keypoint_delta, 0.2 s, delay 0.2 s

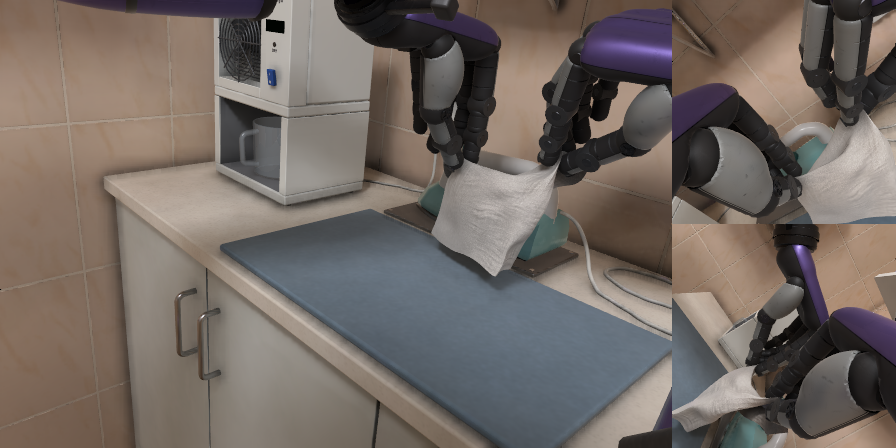R 296 153 679, -11 78 62, -68 -51 52, 0, tips 26 69 218, 37 92 221, 7 88 220, -22 88 213, -48 92 191. L 186 179 766, 24 95 21, -68 31 -66, 0, tips 26 -69 217, 37 -93 221, 7 -88 218, -22 -88 212, -48 -91 191. Camera 1204, 3 37 93, 100 -7 0

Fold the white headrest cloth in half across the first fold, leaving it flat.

R501501501500498503500498503t502527490i498481493m501493497l500501500 L501501501504498508503496508t503476491i498517493m501504498
